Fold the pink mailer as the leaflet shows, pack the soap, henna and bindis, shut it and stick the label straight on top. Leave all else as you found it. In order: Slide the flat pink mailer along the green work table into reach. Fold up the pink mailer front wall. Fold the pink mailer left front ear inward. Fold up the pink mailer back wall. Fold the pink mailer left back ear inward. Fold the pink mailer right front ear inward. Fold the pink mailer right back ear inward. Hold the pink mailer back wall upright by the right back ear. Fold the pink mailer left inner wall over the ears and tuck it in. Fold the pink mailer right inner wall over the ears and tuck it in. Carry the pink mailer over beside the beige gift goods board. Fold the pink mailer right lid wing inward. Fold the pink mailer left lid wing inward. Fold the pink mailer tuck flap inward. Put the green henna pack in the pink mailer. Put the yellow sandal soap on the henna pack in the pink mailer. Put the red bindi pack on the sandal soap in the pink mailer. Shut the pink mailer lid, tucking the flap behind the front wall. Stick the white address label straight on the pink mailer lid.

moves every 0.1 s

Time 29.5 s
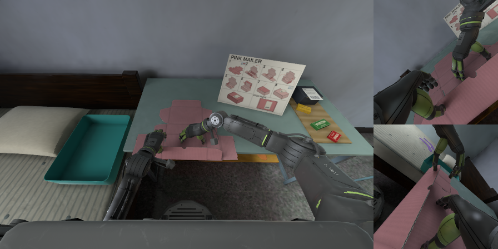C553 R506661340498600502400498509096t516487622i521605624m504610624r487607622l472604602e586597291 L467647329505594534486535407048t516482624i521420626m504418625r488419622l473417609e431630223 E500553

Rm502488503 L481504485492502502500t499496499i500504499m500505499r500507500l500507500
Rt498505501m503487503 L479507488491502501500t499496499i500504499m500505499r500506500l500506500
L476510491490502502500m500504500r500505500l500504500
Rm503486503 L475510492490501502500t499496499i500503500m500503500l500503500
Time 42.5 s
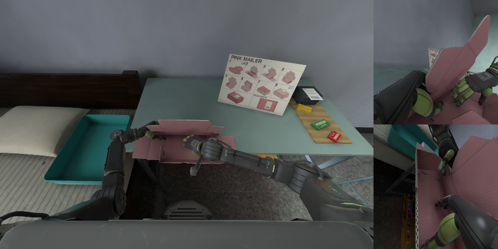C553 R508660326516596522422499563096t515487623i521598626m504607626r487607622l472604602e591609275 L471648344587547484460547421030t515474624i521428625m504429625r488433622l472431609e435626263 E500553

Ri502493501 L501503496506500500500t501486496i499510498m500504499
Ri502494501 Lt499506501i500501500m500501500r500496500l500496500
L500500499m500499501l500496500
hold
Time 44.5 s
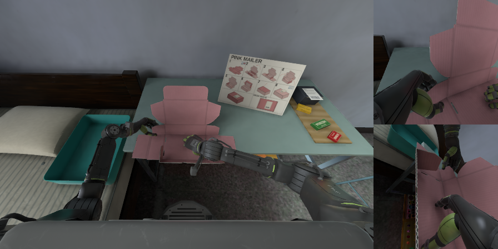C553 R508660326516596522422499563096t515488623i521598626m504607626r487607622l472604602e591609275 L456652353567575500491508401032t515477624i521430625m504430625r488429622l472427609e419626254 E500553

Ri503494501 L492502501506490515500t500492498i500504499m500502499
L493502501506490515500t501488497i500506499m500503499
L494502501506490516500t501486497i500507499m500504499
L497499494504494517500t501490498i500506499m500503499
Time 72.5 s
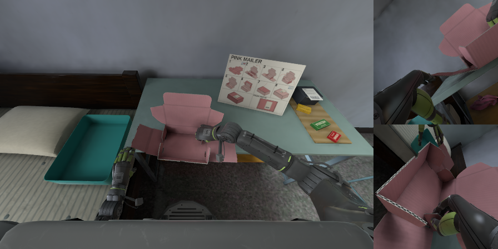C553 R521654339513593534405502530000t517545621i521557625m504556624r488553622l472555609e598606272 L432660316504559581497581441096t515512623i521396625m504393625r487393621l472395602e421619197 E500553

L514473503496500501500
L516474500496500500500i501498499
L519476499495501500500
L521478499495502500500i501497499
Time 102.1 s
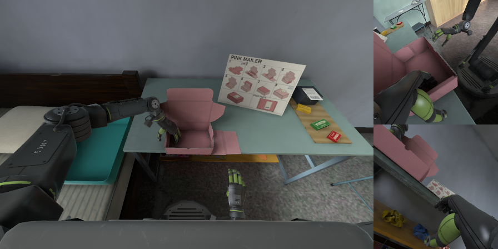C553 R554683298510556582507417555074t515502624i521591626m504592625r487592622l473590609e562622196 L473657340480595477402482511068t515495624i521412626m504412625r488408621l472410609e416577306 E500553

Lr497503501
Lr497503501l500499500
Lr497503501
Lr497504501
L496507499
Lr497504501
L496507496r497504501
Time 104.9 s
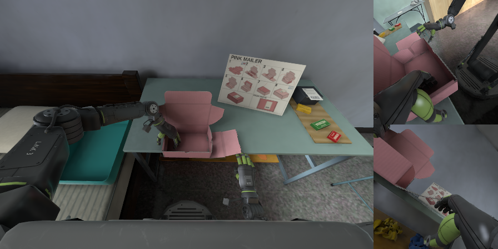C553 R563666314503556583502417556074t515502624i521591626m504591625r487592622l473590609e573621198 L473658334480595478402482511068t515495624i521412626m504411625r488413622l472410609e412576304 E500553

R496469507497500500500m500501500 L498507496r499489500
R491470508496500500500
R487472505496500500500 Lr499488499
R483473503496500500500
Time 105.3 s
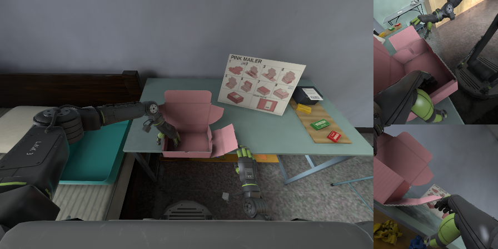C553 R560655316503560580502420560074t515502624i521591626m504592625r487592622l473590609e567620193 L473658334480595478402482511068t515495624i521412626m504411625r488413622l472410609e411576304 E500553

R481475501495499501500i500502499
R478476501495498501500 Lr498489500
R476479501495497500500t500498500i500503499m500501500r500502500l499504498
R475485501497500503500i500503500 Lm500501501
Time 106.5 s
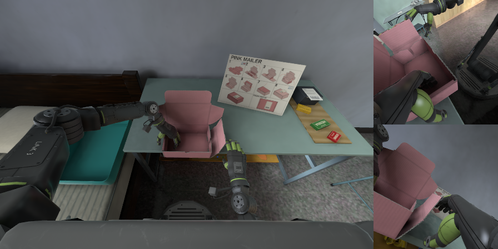C553 R544644317498566575509425566078t514500624i521594625m504593625r487594622l473591609e546619190 L473658334480596478402482511068t515495624i521412626m504412625r487409621l472410609e412576304 E500553

Ri500499501e504501500
Re506501500 Lr499496501
Re508501500
Ri500499500e514501501
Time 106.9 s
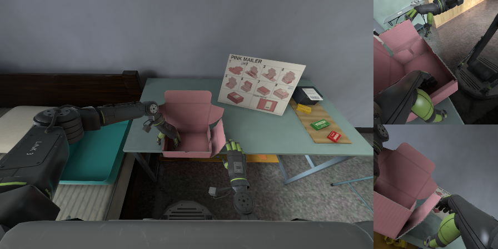C553 R544644317498566575509425566077t514500624i521593626m504593625r487594622l473591608e549619190 L473658334480596478402482511068t515495624i521412626m504412626r487410622l472410609e412576304 E500553

Re523502502 Lm501500500
Re533502504 Lr500497501
Re540501507
Re544499511
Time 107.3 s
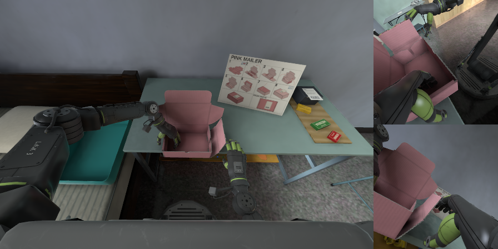C553 R544643317498566575509425566077t514500624i521592626m504593625r487594622l473591608e562620192 L473658334480596478402482511068t515495624i521412626m505412626r487410622l472410609e412576304 E500553

R497499500500501501500t501499500i501502500m500502500r500501500l499505498e536500513
R488498500500503504500e511503509 Lm499499500
R479497500501505507500t500501500i500501500m500499500r500499500l499503499e492506506 Lr499497501
R475497502502504506500t500508501i500496500m500497500e487507507
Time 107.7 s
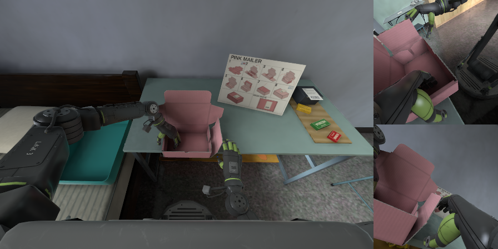C553 R538643317497565576518425564078t515500625i521594626m504593625r487594622l472594608e569621196 L473658334480596478402482511068t515495624i521412626m504412626r487410622l472410609e411576304 E500553

R476498503503503504500t500517501i500491501m500494500r500497500l500499500e492507511
R476500503505504505500t501530498i500485500m500492499e495508515
R478501503507504506500t501526497i500486500m500492499r500497500l500498501e498509518 Lm500500499r500498500
R485502504510501503500t500487499i500504499m500501500
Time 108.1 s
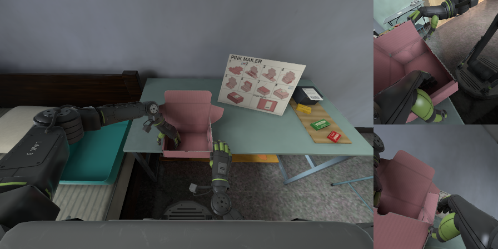C553 R528643318497558582526422556041t514526624i521580626m504585625r487591622l472593608e566624202 L473658334480596478402482511068t515495624i521412626m504412625r487410621l472410609e412576304 E500553

R491501504510498499500t501477500i501510499
R496501503506498498500t502473500i501511499 Lr500498501
R498500501t500490499i501506499 Lm500500501
Rt500499500
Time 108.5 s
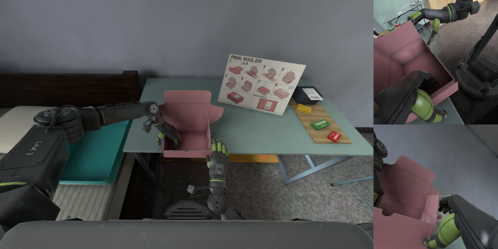C553 R527643319496551586524417551075t515500624i521592625m504589625r487590622l472592608e569626206 L473658334480596478402482511068t515495624i521412626m504412625r487411621l472410609e412576303 E500553

R500499499500500500500t500504500
Ri501500500
Lr500498502
R499500500500498499500i501498501 Lr500499502
R497500500501491497500
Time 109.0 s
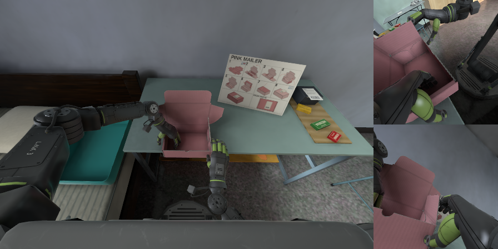C553 R527643319496551586523417551072t515504624i521593625m504589625r487590622l472592608e569625206 L473658334480596478402482511068t515495624i521412626m504412626r488411622l472410609e412576304 E500553

R496499500501486494500i501497501
R496500500500484493500i501497500
R496500501499484492500i501497500
R495500501499484491500
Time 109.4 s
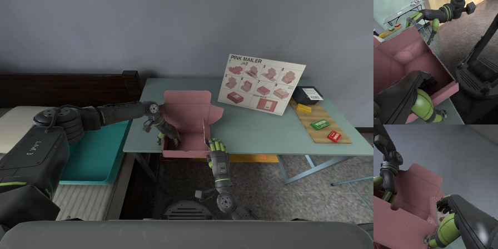C553 R525643320482552583504416554070t515504624i521590625m504589625r487590622l472592608e581623210 L473658334480596478402482511068t515495624i521412626m504412626r488412622l472410609e411576304 E500553

R496501501498484490500 Lr499497500
R495502501496484490500
R496501502494486490500i501498500e514494506 Lr499497500
R496501502493487491500 Lr499496500
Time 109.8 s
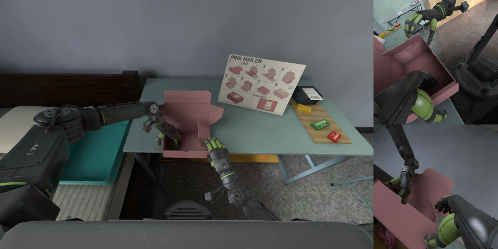C553 R523644320473560575480420556070t515504624i521589625m504589625r487590622l472592608e589620213 L473658334480596478402482511068t515495624i521412626m504412625r488412622l472410609e411576304 E500553

R496501501494487492500e509497507
R495500501494488493500i501499501e527490525
R496500502493489493500e542480544 Lm501500500r499496501
R497503502490490492500e545472555
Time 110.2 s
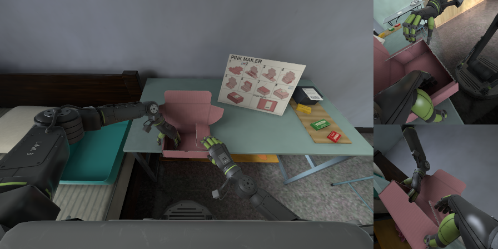C553 R521644320467570564461428558070t515504624i521589626m504589625r487590622l472592608e600616223 L473658334480595478402482511068t515495624i521412626m504411625r487411621l472410609e412576304 E500553

R498504502488490491500
R498505501487491491500i501500500
R498505501486493492500
R498505500486494493500t500499500i501501500m500502500r500501500l500501500e514470547 Lm499500500
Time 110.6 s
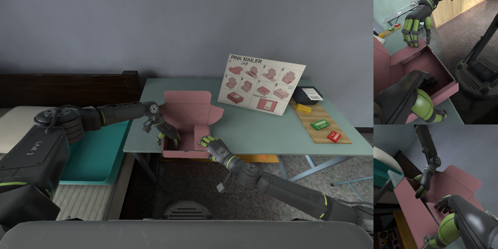C553 R520647320469584545445445564070t515504624i522589626m504589625r487590622l472592608e613602246 L473658334480595478402482512068t515495624i521412626m505412625r488412621l472410609e411576303 E500553

R499502500489496494500e510472540
R499500499492497495500e506473536
R497499499493497496500i500501499e503468539
R499499500493497496500t500498500i499503499m500501500r500502500l500503499e500461544 Lr499495501
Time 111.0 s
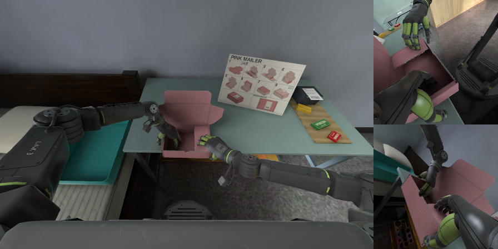C553 R520648320474591532438458567072t515503624i522590626m504592625r487591622l473591609e616590263 L473658334480595478402482512068t515495624i521412626m504412625r488412621l472410609e411576303 E500553

R499498500493496496500e496456546
R501498500493496496500i499501500m500501500e491453545
R500497500493496495500e487452542 Lr498495501
R502497501494495494500t500498500i500502500m501502501r500503500l500502499e482451539 L497507496
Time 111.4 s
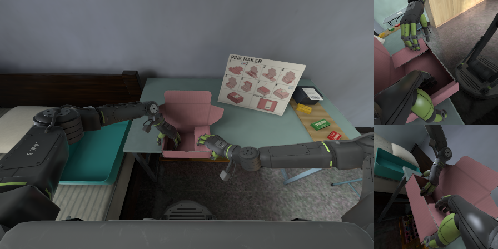C553 R521647319478595522433468567076t515502624i521592625m504593625r487592622l473594607e613571281 L473658334480595478402482512068t515495624i521412626m504412625r488411621l472410609e411576303 E500553

R504497503494492493500e478448536
R505497505493488491500i500501500r500501500e474448532
R505498507494485492500e475457524
R503498508496484494500t500501500i500499500m499498500r500498500l499501500
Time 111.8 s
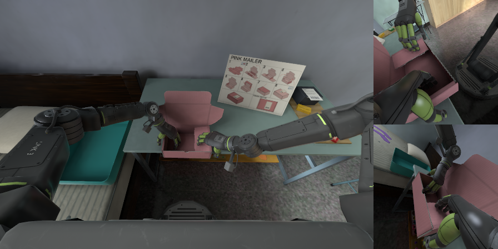C553 R523647321485598511420481557080t515500624i521594625m505595626r487594622l473594607e604551294 L473658334480596478402482512068t515495624i521412626m504412625r487411621l472410609e412577303 E500553

R502500508497483495500
R501499508497483496500t500504500i500496500m499496500r500496500l499498501 L497506496
R500499508498486496500t500505501m500499500
R499499507499488497500t500515501i500491501m500497500r500495500l500495502 Lr499495501
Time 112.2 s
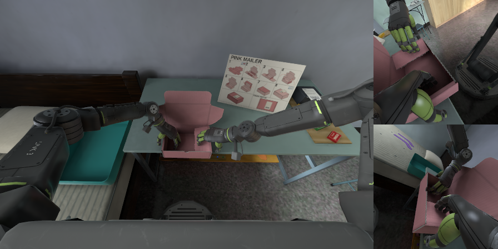C553 R524647324490599504408489537073t515503624i521590625m504592625r487591622l472593608e600546297 L473658334480596478402482512068t515495624i521412626m504412625r487411621l472410609e411576303 E500553

R498500506499489498500t501527498i500486500m500493499e498506502
R497500506499489499500t502538493i499480499m500489499
R499500504500493499500t500491499i500503499m500497500
Rt499482500i500510500
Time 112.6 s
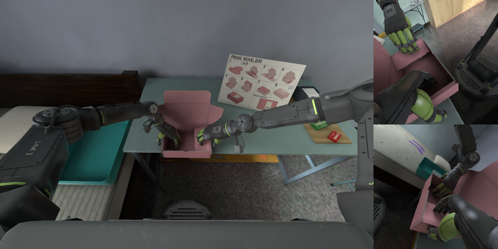C553 R524647327491600502403491523042t516523624i521576625m504584624r487588622l472589609e600549297 L473658334480596478402482511068t515495624i521412626m504412625r487412621l472410609e411576303 E500553

Rt498478500i500513500 Lr499493501
Rt499491500i500505500m500502501
Rt499500500i500499500
Rt500503500
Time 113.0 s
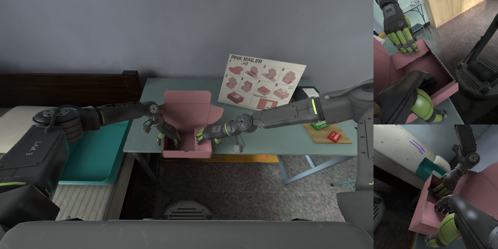C553 R524646327491600502403491523067t514505624i521588625m504587625r487588622l472589609e600549297 L473658334480596478402482511068t515495624i521412626m504412625r487411622l472410609e411576303 E500553

R500500499
R499500498
Lr499493501
hold
hold
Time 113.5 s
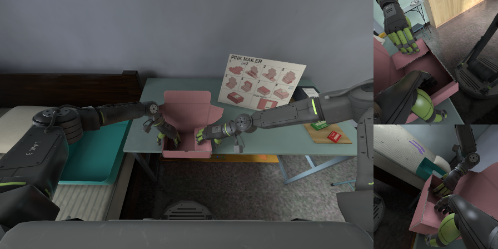C553 R524646327491600502403491523066t515506624i521587625m504587626r487588622l472589609e600549297 L473658334480596478402482511068t515495624i521412626m504412625r487412622l472410609e411576303 E500553

R498501503497493500500t501504500i500498500m500499500r500496500l500497500 L497502496t500497500m500501500r500499500l500501500
R498503506495486500500t501516499i500492500m500496499r500494500l500494500e502527499 L497499495498500502500t501488500i499505500m500503500r500504500l500504500e503501502
R499507506493486499500t502528497i500486499m500492499e498532500 L497499495498500501500t501475498i499512500m500507500l500503500e499499500
R500510504491489499500t502531494i500483498m500490499r500494500l500495500e492529503 L497500497499499499500t502472496i499515499m500509499r500508500l499502499
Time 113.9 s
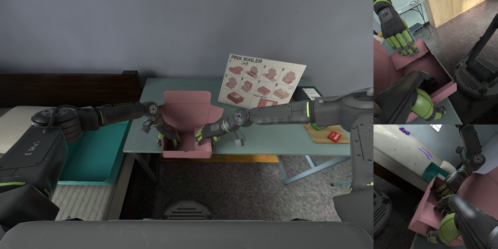C553 R523648328492599494401492509047t516519624i521579625m504585625r487582622l472583609e600557296 L472657332479595477402481511052t516483624i521417626m504415625r487414622l473417611e410576302 E500553

R499511500491493498500t502532491i500482497m500487499r500494500l500495500e489523505 L497500498t502467490i500520496m500514498r500505500l499500498
R499511498492498496500i500485497m500489498e489516505 L498500498500499498500t499510501i501500500m500504500r500505500l499499498
R498511497494500496500t501527490i499484496m500488498r500493500l500494500 L500499497501499498500t499515502m500500501r500504500l500501499
R497509497496500497500t501521493i500487497r500491500l500491500 L501499497501499498500i500494502m500500502r500507500l500506500
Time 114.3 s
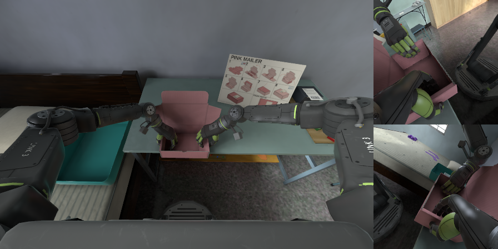C553 R524652328497598482400497503016t517538620i521568624m504571623r487576622l472577609e597564298 L471658332482596477402483510042t515481624i521426625m504424625r487420622l472417609e408576301 E500553

R499508497497500497500t500509498i500487497m500493500r500491500l500491500 L499500497500499498500t499505501m500502501r500505500
R500509497498500496500t499502500i500492499m500496500 L498501498500498498500i500505500m500505500r500505500l500506500
R502511496499500496500t498499501i500496500m500498501r500498499 L498501498500498498500t500493499i500503499m500501499r500504500l500504500
R504512496500500495500t499499500i500499500m500500501r500499500 L498500498500499498500t501481497i500507499m500503499r500505500l500505500
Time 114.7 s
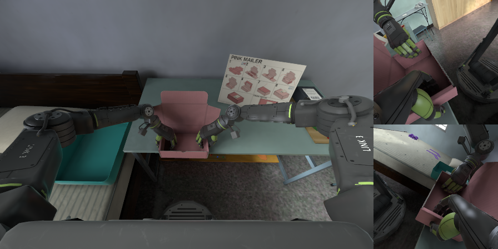C553 R524654328500598479400501503017t516535622i521566624m504568624r487569622l473569610e595564300 L471659331485596477401486507043t515485625i521428625m504427625r487427622l472425609e407577300 E500553

R503511497500500495500t500502500i500499500m500499500r501500500l500501500 L498500498500499498500t503470493i500512497m500506498r500504500l500505500
R501508498500500495500t501503499i500500499m500500499r500501500l500502500 L499500498t500497501i500503501m500504501r500506500l500505500
R499507498t501502499i500502500m500503499r500503500l500504500 L499499498501499498500t499508502i500501501m500503501r500504500l500504500
R497506498t500501501i500501501m500500501r500499500l500498500 L500499497501499498500i500500501m500503501r500506500l500505500
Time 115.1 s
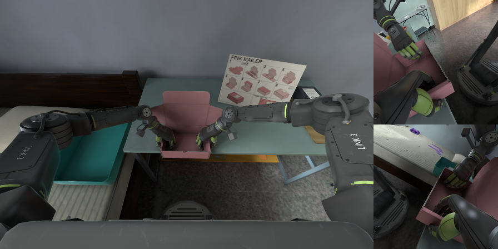C553 R524657328506598479400507503024t516530623i521568624m504570624r487571622l473571610e592564301 L470659331488597477401489506025t515472624i521434625m504431625r487433622l472431609e405578299 E500553

Rt501516496i499492499m500495500r500497499 L498500498501499498500i500504500m500505500l500505500
R500501498t503530488i499483496m500490498r501495499 L498500498500499499500i500504500m500505500r500506500l500505500
R502501499t504536483i499481494m500490497r500495499 L498500498500499499500i500504500m500505500r500506500l500505500
R503501499m500489497l500499500 Li500505500m500505500r500506500l500505500
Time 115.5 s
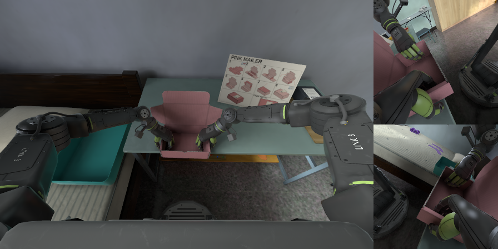C553 R524658327506598479400507503021t516532623i521567624m504569624r488569621l473568610e592565301 L469659330490597477401491505026t514478624i521438625m504436625r487439622l472436609e403578297 E500553

R504501499i499481494r500495499l500498500 Lm500505500r500506500l501505500
R504501499t503532485r501495499 Li500505500m500505500r500506500l501505500
R503501499i500481494m501490497r501495499l500498500 Li500505500m500505500r500506500l500505500
R503501499t503527487i500481494m501490497r500496499l500497500 Li500505500m500505500l500505500
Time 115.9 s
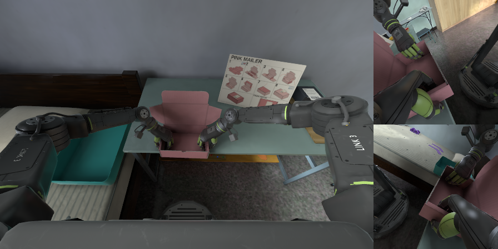C553 R526658327506598479400507503005t516542620i520562624m504563623r488565621l473566610e593565300 L469659330491597478400491504020t514478624i521443625m504443625r487447622l473442609e403578297 E500553

R503500499t503522489i499481493m500491497l500497500 Li500505500m500505500l500504500
R504500498t503523489m500490497l500497500 Lt501493499i500502499m500501499r500501499
R504500498t503524488i499480493m500490497r500498500 Lt502479496i499508497m501504498r501503498
R504501499t504525487i500480492m501489496l500498500 Lt503467489i499515493m501507496r501505498l500503500
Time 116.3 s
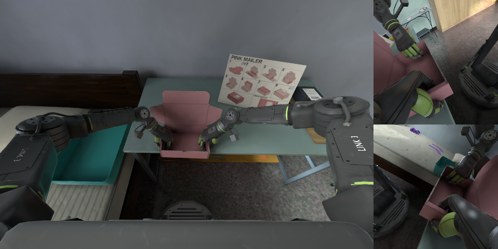C553 R527658327506598479400506503004t515543621i520562624m504562624r488563620l473563610e594565300 L470659330491597478400491504008t515470623i521448625m504447625r487448622l472447609e403578297 E500553

Lt504463483i498520490m501510495r501506497l500503500
Rr500497499l500497499 Lt504466484
Lt504465483i495522489m500512495r501507497l501502499
Ll502503499
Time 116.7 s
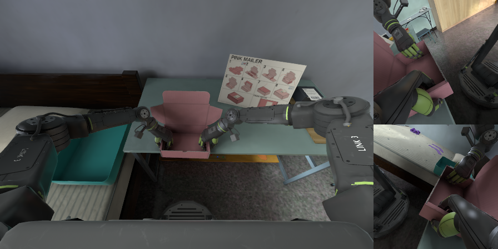C553 R527658327506598479400506503003t515543621i519561624m504562624r487563621l472561609e594565300 L470659330491597478400492505004t516467623i522449625m504448625r487448622l472449609e403578297 E500553

Ll502502499
hold
R503501499499501500500t503522489i501483494m500490496
R504502500495501503500t502517492i502486495m500492497
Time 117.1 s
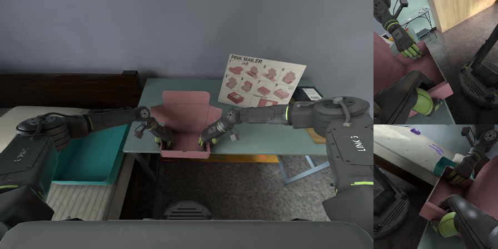C553 R527658327505597478400506503003t515543621i519561624m504562624r487562620l472561609e594566300 L470659330491597478400492505004t515468623i521450625m502449625r487449622l473450609e403578297 E500553

R505502501491501508500t502514494i502488496m500493497r501499500l500499500 Lt505464482m503511494l500501500
R505503501488501511500t501511496m500494498
R505503501487501511500t500509497i499488496l499499500
R504501500489500509500t499507497i499489496m500495498e493526495
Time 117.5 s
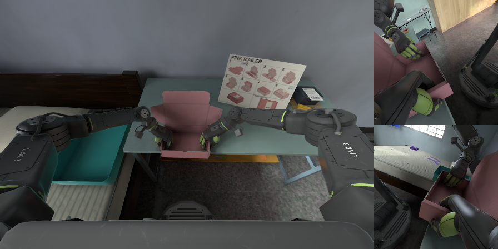C553 R527658328491593463400492503004t516542622i522561625m504561624r488562621l472561609e592575298 L470659330491597478400492505004t515468623i521450625m502449625r487449622l472450609e403578297 E500553

R504501500492500506500t499507498i499490497m500496499r499500500e493523496
R504502499494500503500t500509497m501496499e494515498
R504503499495501500500
hold
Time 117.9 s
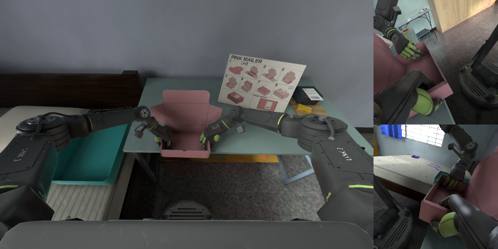C553 R527657328487590459401487502005t515541622i521561625m504561624r487562621l472560609e591580297 L470659330491597478400492505003t515468623i521450625m502449625r487449622l472450609e403578298 E500553

Rt501509497i500490497
Rt501508498
R504506499t501507498l501500500 Lt505464483m503512493l499501500
R504508499t500506498i499491497
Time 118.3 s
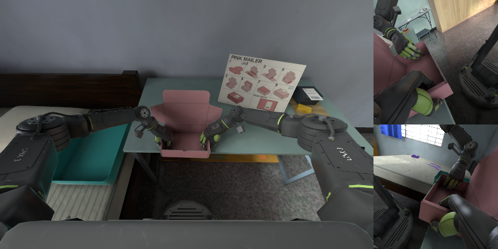C553 R527658328487590459401487502005t515541623i522561625m504561624r487562621l472561609e591580297 L470659330491597478400492505003t515468623i521450625m502449625r487449622l472450609e403578298 E500553

R504509498m500497499
R504510498t501508497i499494498m500498499 Ll500502499
R504510499t501507497
R504510498
